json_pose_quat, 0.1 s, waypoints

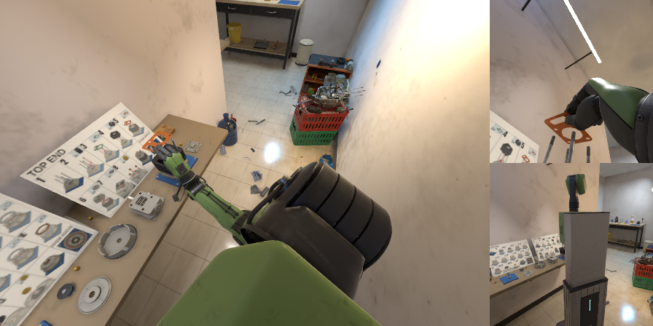R 620 -140 224, 99 0 14, -14 -3 99, 0, tips 15 40 124, 23 51 126, 8 51 125, -10 34 65. Base. Head -49 54. Camera 98 -55 709, 38 -44 -81, -75 -66 0
{"arm": {"position": [0.620, -0.140, 0.224], "rotation": [0.526, 0.472, 0.456, 0.540], "gripper": 0.000, "thumb": [0.015, 0.040, 0.124], "index": [0.023, 0.051, 0.126], "middle": [0.008, 0.051, 0.125], "ring": [-0.010, 0.034, 0.065]}, "base": [0.000, 0.000, 0.000], "head": [-0.850, 0.950]}

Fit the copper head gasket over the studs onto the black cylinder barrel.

{"arm": {"position": [0.620, -0.141, 0.218], "rotation": [0.524, 0.474, 0.458, 0.539], "thumb": [0.018, 0.065, 0.112], "index": [0.020, 0.038, 0.120], "middle": [0.005, 0.040, 0.119], "ring": [-0.010, 0.034, 0.064]}, "head": [-0.848, 0.950]}
